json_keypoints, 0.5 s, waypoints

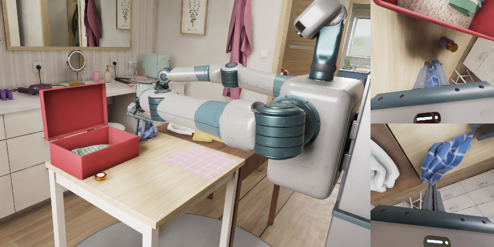R 919 -269 91, 40 0 -92, 46 87 20, 2. L 834 -102 38, 28 -17 -94, 89 41 19, 20. Base. Camera -112 859 534, 55 -78 -30, -80 -59 7
{"right": {"points": [870.7, -269.0, 201.3, 913.8, -278.6, 89.1, 923.7, -259.7, 93.4]}, "left": {"points": [800.1, -81.4, 151.7, 852.1, -93.4, 42.3, 816.2, -109.9, 34.5]}, "base": [0.0, 0.0, 0.000]}

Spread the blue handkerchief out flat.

{"right": {"points": [870.8, -269.0, 201.1, 914.2, -277.8, 89.2, 923.4, -260.5, 93.1]}, "left": {"points": [804.0, -83.0, 139.7, 856.0, -94.9, 30.3, 820.1, -111.4, 22.5]}, "base": [0.1, 0.0, 0.000]}
